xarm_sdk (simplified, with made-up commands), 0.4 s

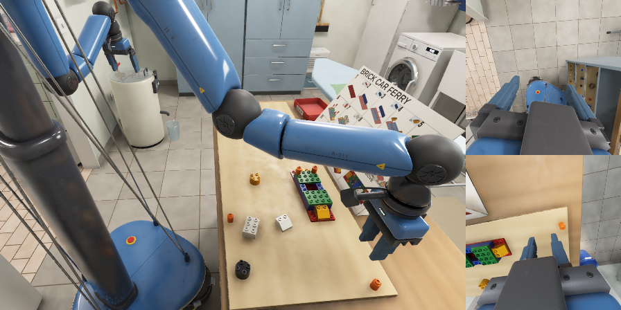R 100 -756 86, 1 1 -100, -81 -59 -1, 31. L 412 304 160, 21 5 -98, 34 -94 2, 94. Base. Camera -294 -650 531, 69 39 -61, 51 -86 2
right.set_servo_cartesian([100.3, -755.7, 86.3, -179.4, 0.0, -54.1])
right.set_gripper_position(283)
left.set_servo_cartesian([412.5, 304.1, 159.6, 178.8, -12.2, 20.4])
left.set_gripper_position(850)
base.move(0.0, 0.0, 0.0)

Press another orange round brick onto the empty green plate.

right.set_servo_cartesian([63.4, -785.6, 56.2, -180.1, 0.2, -69.8])
left.set_servo_cartesian([412.4, 304.0, 159.6, 178.8, -12.2, 20.4])
base.move(0.0, -0.1, 0.0)
